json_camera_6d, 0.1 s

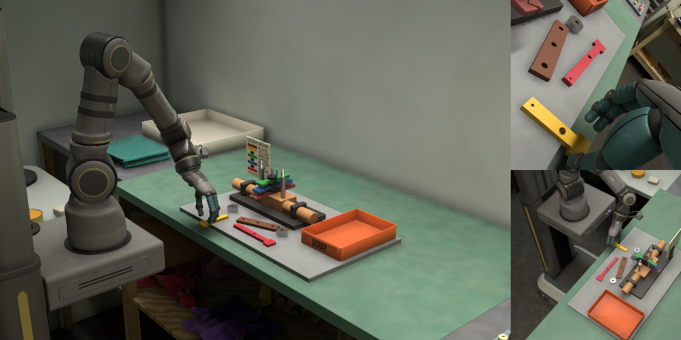R -121 112 1655, 1 94 35, 60 27 -75, 35, tips 13 16 105, 20 63 106, 6 63 106. Base. Camera 711, -1 -94 -34
{"arm": {"position": [-0.121, 0.112, 1.655], "rotation": [0.798, -0.216, 0.562, 0.602, 0.270, -0.752], "gripper": 0.035, "thumb": [0.013, 0.016, 0.105], "index": [0.020, 0.063, 0.106], "middle": [0.006, 0.063, 0.106]}, "base": [0.000, 0.000, 0.000]}

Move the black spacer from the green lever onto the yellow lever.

{"arm": {"position": [-0.090, 0.080, 1.660], "rotation": [0.862, -0.184, 0.472, 0.506, 0.292, -0.812], "gripper": 0.034, "thumb": [0.013, 0.016, 0.105], "index": [0.020, 0.063, 0.106], "middle": [0.006, 0.063, 0.106]}, "base": [0.000, 0.000, 0.000]}
